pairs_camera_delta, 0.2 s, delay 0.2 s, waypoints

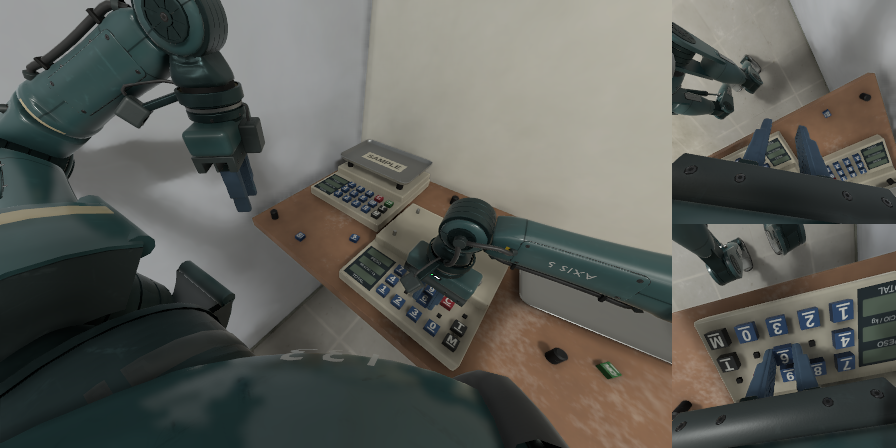R 182 151 457, -1 72 70, -72 -49 50, 22. L -142 -44 354, 0 73 69, -7 -68 73, 32. Base. Camera 494, 0 -72 -70

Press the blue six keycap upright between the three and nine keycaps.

R: position x=+0 y=+9 z=+9 grip=-12 | L: position x=+0 y=-1 z=+0 rotation rx=-0.2 ry=-0.5 rz=-0.1
